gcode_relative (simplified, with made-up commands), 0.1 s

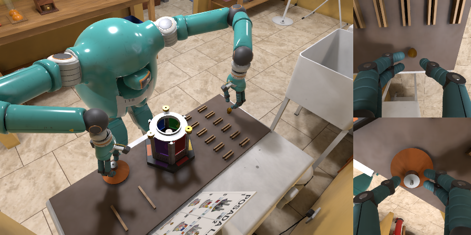R 383 -264 71, 0 0 -100, 64 -77 0, 40, tips 0 -29 145, 12 28 146, -12 28 147. L 447 299 79, 1 0 -100, -99 10 -1, 26, tips 0 22 146, 12 -21 146, -12 -21 147. Base. Camera 847 -362 777, -51 44 -74, 65 76 0

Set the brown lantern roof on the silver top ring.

T1 G91 G1 X0.2 Y-0.4 Z0.1 A0.0 B0.0 C0.0 S40.2
T2 G91 G1 X0.0 Y0.0 Z0.0 A0.0 B0.0 C0.0 S26.4
